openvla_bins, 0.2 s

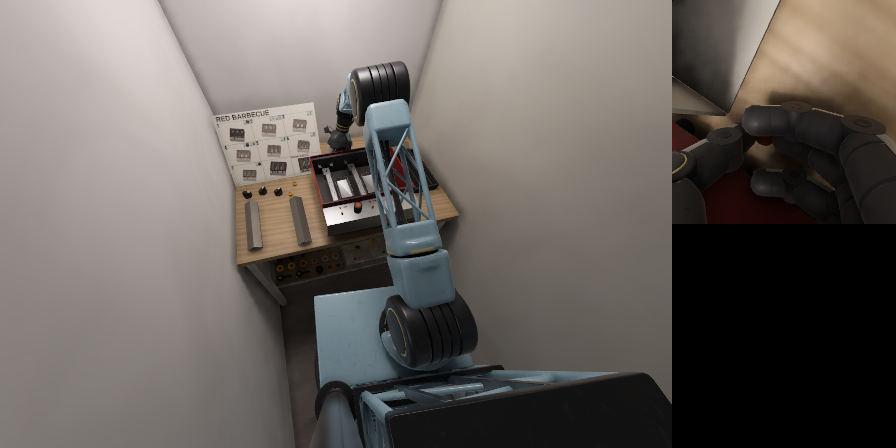R -7 -294 1112, -19 68 71, 72 -39 57, 14, tips 0 -37 176, 30 -19 146, 0 0 170, -30 -16 151. Base. Camera 795, 0 -54 -84

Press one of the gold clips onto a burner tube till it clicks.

132 121 132 128 128 128 0 128 129 128 128 128 128 128 128 128 128 128 128 128 128 128
